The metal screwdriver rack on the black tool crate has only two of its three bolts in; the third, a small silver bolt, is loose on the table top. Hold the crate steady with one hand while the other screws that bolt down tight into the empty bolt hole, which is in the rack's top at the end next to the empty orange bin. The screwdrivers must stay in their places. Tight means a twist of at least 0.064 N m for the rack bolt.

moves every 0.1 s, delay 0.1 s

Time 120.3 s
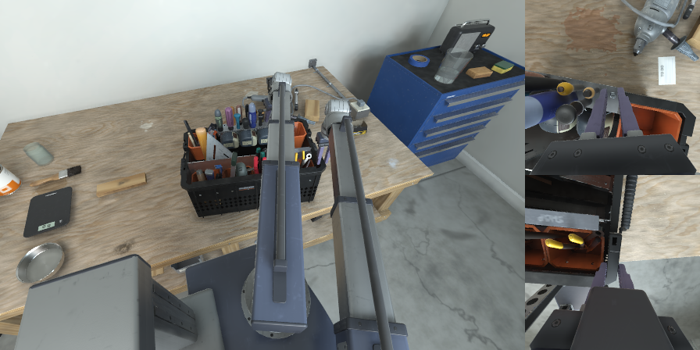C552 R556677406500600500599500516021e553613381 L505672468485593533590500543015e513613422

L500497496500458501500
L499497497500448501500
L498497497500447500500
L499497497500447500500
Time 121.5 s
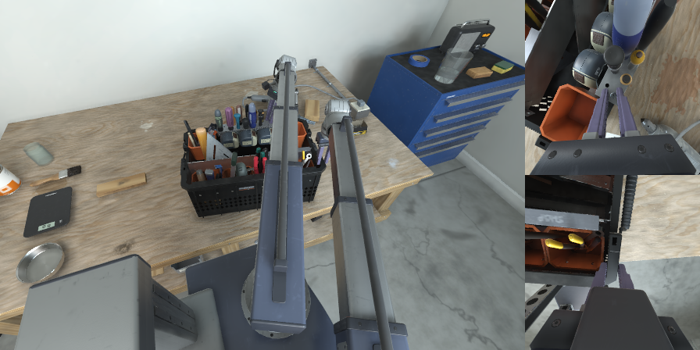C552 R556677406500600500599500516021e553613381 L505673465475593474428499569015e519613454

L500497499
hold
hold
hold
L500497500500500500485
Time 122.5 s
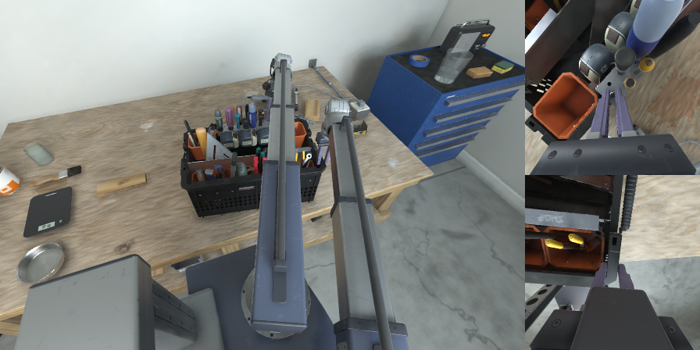C552 R556677406500600500599500516021e553613381 L505673465480593470417500556009e516613458

L499497500500518500500
L499497500500519500500
L500497500500520500500
L500497500500519500500
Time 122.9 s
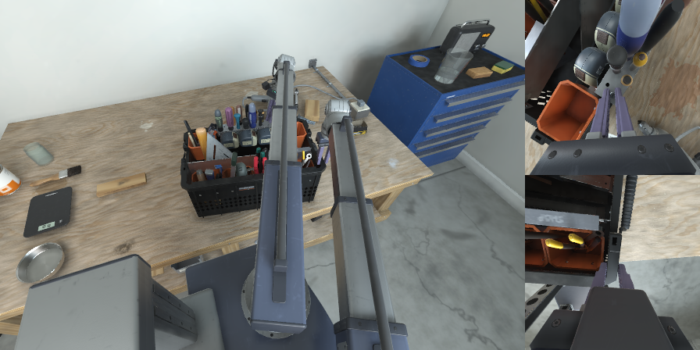C552 R556677406500600500599500516021e553614381 L504673466474593475430499572009e519614455

L500497500500512500500
L500497499500505500500
hold
hold
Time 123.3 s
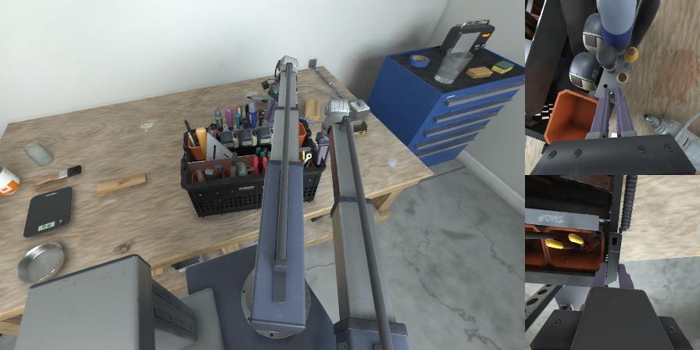C552 R559677404500600500599500517021e556614379 L507673464470593480444500583009e523614451

L500497499500506500500
L500497499500507500500
hold
hold
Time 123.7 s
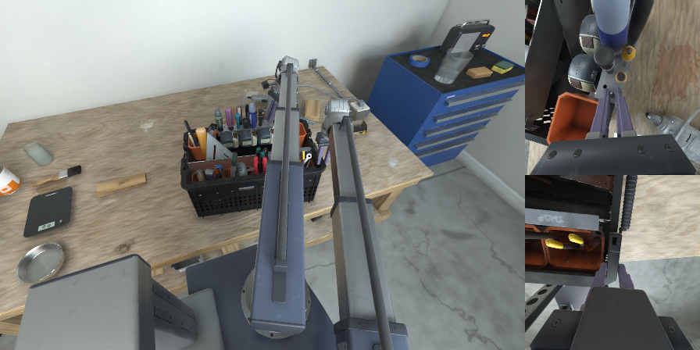C552 R559677404500600500599500517021e556614379 L507673464469593482449500586009e524614449

hold
L500497499500507500500
L500497500499513499500
L500498500500518500500
L500498500500519500500
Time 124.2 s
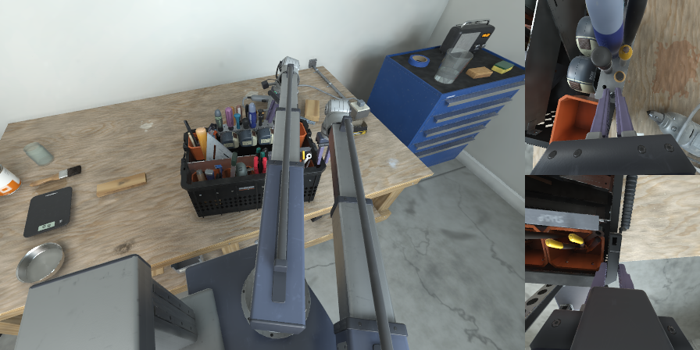C552 R559677404500600500599500517021e556614379 L507673464468593484456500590009e525614448

L500498500500519500500
L500498500499518500500
L500497500500512500500
hold
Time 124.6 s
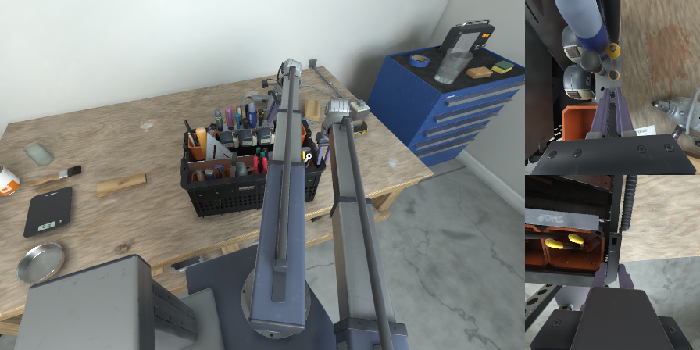C552 R559677404500600500599500517021e556614379 L507673464465593492479500598009e526614444

hold
hold
L501498499500507500500
L501498499500514500500
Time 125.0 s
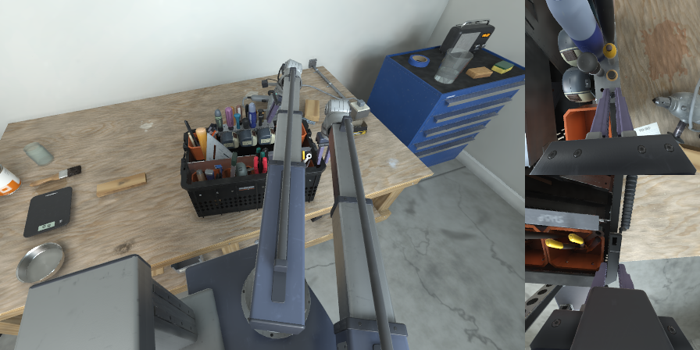C552 R559677404500600500599500517021e556614379 L507673464465593494484500599009e526614443

L501498500500518500500
L501498500500519500500
L501498500500519500500
L501498500500518500500
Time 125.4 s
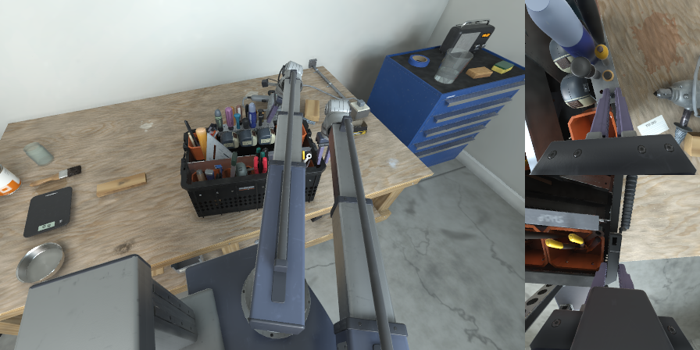C552 R559677404500600500599500517021e556614379 L507673465464593501503500600009e526614438

L501498499499512500500
hold
hold
L500497499500500500500
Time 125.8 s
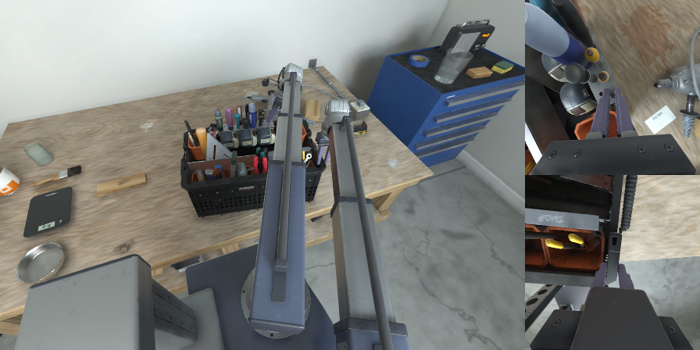C552 R559677404500600500599500517021e556614379 L507673465465593507520500598009e526614435

hold
hold
hold
hold
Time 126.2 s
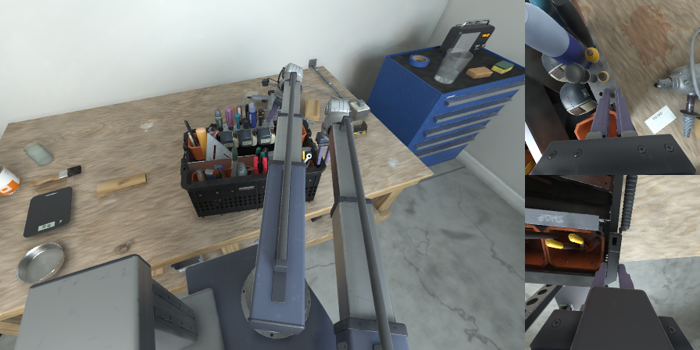C552 R559677404500600500599500517021e556614379 L507673465465593507520500598009e526614435

R500498499500500500523 L500497499500500500511
hold
hold
hold
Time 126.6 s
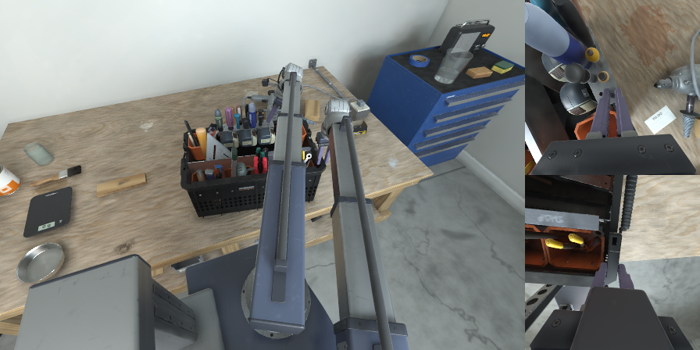C552 R559677404500600500599500517024e556614379 L507673465465593507519500598012e526614435

hold
hold
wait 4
R501495499 L501495499
R501489499e500491501 L501489499e500491501
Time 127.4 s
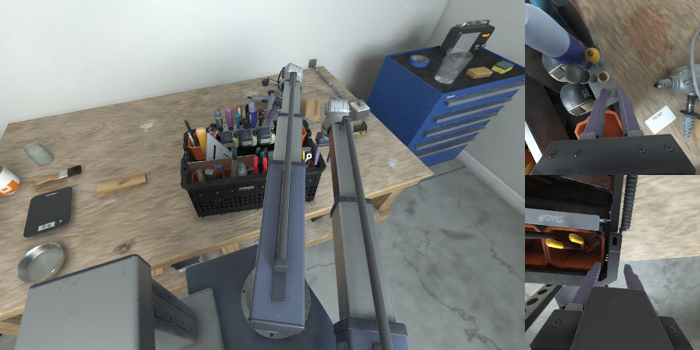C551 R558677405501600500599500516044e555614380 L506673466465593507520500598020e525614436

R501482499e500484501 L501481499e500484501
R500475499e500479501 L500474499e501479501
R500469499e499476501 L500469499e502476500
R500466500e499475501 L500465500e503475500
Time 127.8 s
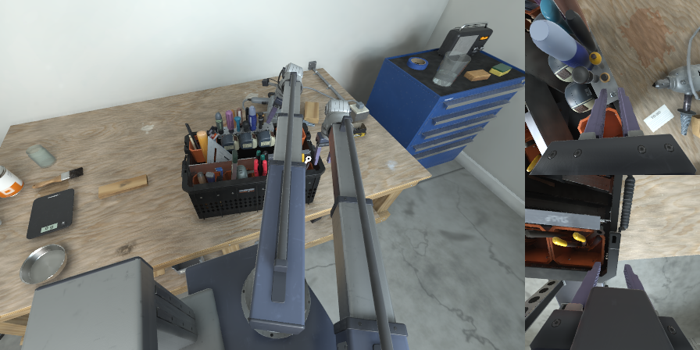C551 R559676407501600500599500516044e555613382 L506672468465593507520500598020e525613438

R500467500e499475501 L501467500e502475500
R500466500e500475501 L501467499e501475501
R500466499e500475500 L500467499e501475500
R500467499e500475500 L500468499e500475500
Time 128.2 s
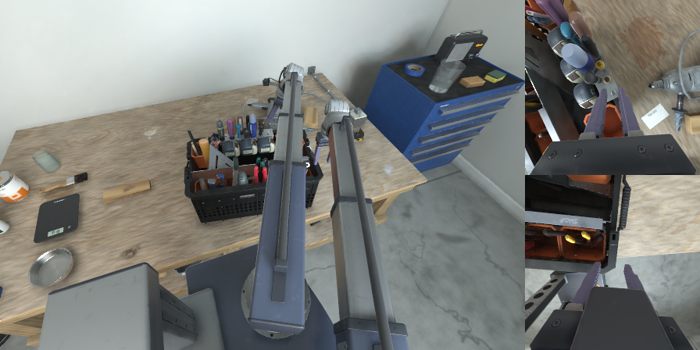C551 R560675407501600500599500516044e557612381 L507671467464593507520500598020e527612437

R501467499e500475500 L500468499e500475501
R501467499e500475501 L500468499e500475500
R501467499e500475501 L500468499e500475501
R500466499e500475501 L501467499e501475501
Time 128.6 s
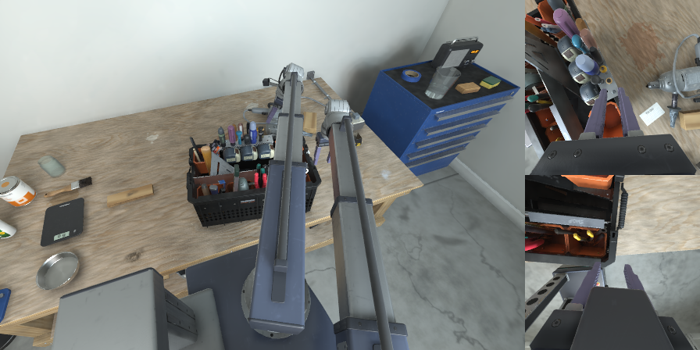C551 R556676405501600500599500516044e553613380 L504671466464593507520500598020e524613436

R500468499e499475501 L501469499e500475501
R500472499e500475501 L501473499e497475501
R500480499e500481501 L500480499e496481502
R500489499
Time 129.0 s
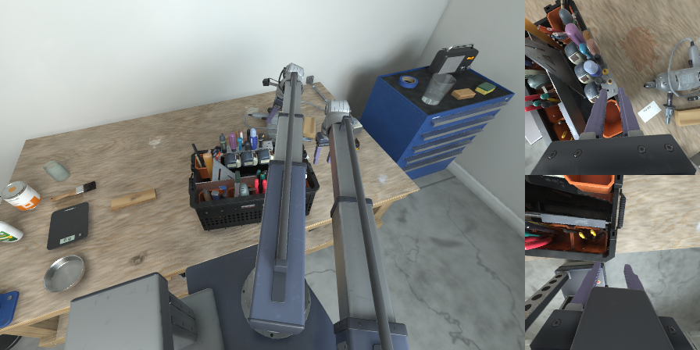C551 R557674409501600500599500516044e554611384 L504670470464593507520500598020e524611440

hold
hold
hold
hold
